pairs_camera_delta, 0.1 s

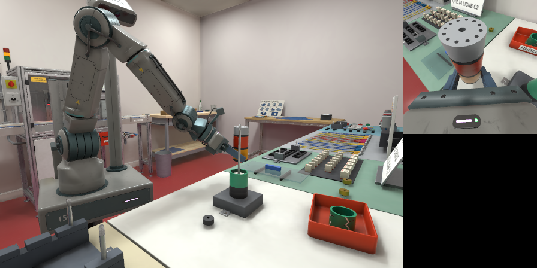R 129 75 738, 82 56 14, 7 15 -99, 49. Camera 286, -1 -99 -16

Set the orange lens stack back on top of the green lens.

position x=-1 y=-4 z=-4 rotation rx=+0.0 ry=+0.0 rz=-0.1 grip=-10
